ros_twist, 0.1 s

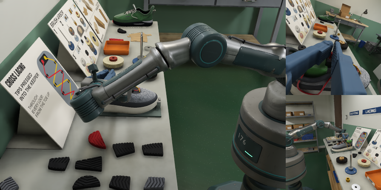R 641 -245 1002, -49 -86 -12, -87 49 0, 3. Base. Camera 849 650 1502, -29 -79 -54, -94 34 2

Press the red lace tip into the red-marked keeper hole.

twist: {linear: {x: 0.000, y: 0.000, z: 0.000}, angular: {x: 0.00, y: 0.00, z: 0.00}}
gripper: {position: 0.007}
cmd_vel: {linear: {x: 0.000, y: 0.000}, angular: {z: 0.00}}
